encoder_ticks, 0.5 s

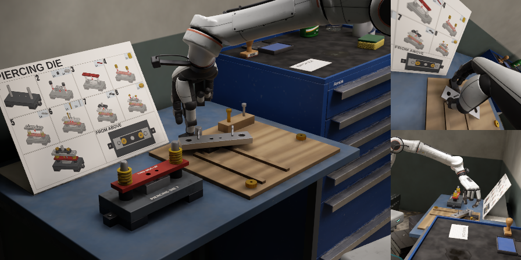R joints -32 19 90 -54 60 53, 667 268 97, 1 -2 -100, 95 -31 2, 54, tips 21 29 176, 34 104 178, 9 104 178, -14 57 93, -31 56 84. Torso joints 358. Base. Camera -554 966 645, 80 -47 -38, -51 -86 -1
1684,2260,3072,1435,2735,2647,54,21,29,176,34,104,178,9,104,178,-14,57,93,-31,56,84,358,0,0,2048

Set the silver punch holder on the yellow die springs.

1679,2125,3319,1167,2632,2955,55,21,29,176,34,105,178,9,105,178,-14,57,94,-30,56,84,358,0,0,2048
